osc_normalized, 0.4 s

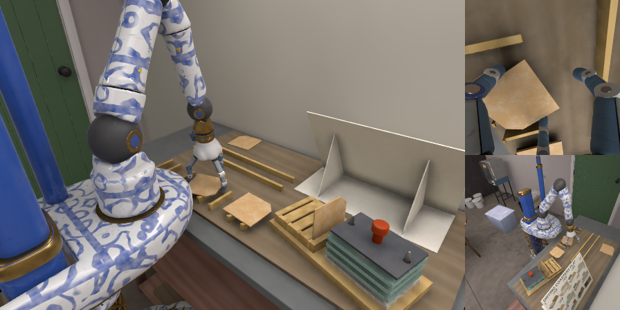R 372 69 825, 13 5 -99, 75 -65 7, 117, tips 0 -72 147, 53 31 149, -56 35 147. Base. Camera -169 -596 1360, 61 64 -47, 71 -71 -4

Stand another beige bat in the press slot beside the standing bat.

[0.004, -0.002, 0.016, 0.001, 0.002, 0.007, -0.41, 0.000, -0.003, 0.001, 0.000, 0.000, 0.000, -0.012, -0.006, 0.002, 0.000, 0.000, 0.000]
